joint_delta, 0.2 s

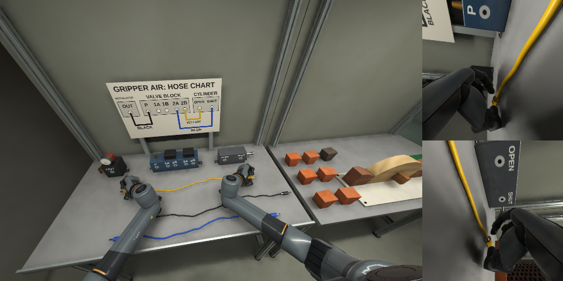R joints 12 26 -41 85 -40 -86 51, 553 -307 16, -1 -74 -67, 94 -23 24, 14, tips 17 25 107, 26 67 109, 6 44 75, -13 40 67. L joints 9 19 -27 81 -47 -70 42, 584 337 13, 6 74 -67, -96 -14 -24, 14, tips 18 -25 107, 26 -68 109, 6 -44 75, -13 -41 67. Torso joints 736. Base. Camera 134 -15 651, 76 -13 -64, -17 -99 0

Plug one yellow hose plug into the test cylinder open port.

R500497498490499505507501t500500500i500500500m500500500r500500501 L501499498490497505509501t500500500i500500500m500500500r500500500 B500500500
